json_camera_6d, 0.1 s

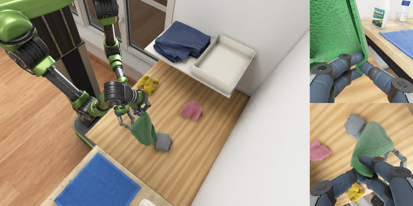R -57 39 949, 16 48 87, -92 38 -4, 0, tips 0 0 142, 12 5 148, -12 -5 144. L -144 141 1147, 45 87 -20, -87 39 -29, 0, tips 0 5 145, 12 -5 147, -12 -3 146. Base. Camera 1241, 5 -52 -85
{"right": {"position": [-0.057, 0.039, 0.949], "rotation": [0.353, 0.792, -0.499, -0.922, 0.384, -0.043], "gripper": 0.000, "thumb": [0.000, 0.000, 0.142], "index": [0.012, 0.005, 0.148], "middle": [-0.012, -0.005, 0.144]}, "left": {"position": [-0.144, 0.141, 1.147], "rotation": [0.174, -0.303, -0.937, -0.874, 0.391, -0.289], "gripper": 0.000, "thumb": [0.000, 0.005, 0.145], "index": [0.012, -0.005, 0.147], "middle": [-0.012, -0.003, 0.146]}, "base": [0.000, 0.000, 0.000]}

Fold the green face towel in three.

{"right": {"position": [-0.058, 0.039, 0.948], "rotation": [0.357, 0.792, -0.496, -0.920, 0.391, -0.037], "gripper": 0.000, "thumb": [0.000, 0.024, 0.126], "index": [0.012, -0.021, 0.132], "middle": [-0.012, -0.023, 0.132]}, "left": {"position": [-0.143, 0.139, 1.149], "rotation": [0.161, -0.297, -0.941, -0.875, 0.399, -0.275], "gripper": 0.000, "thumb": [0.000, -0.026, 0.124], "index": [0.012, 0.020, 0.132], "middle": [-0.012, 0.020, 0.133]}, "base": [0.000, 0.000, 0.000]}
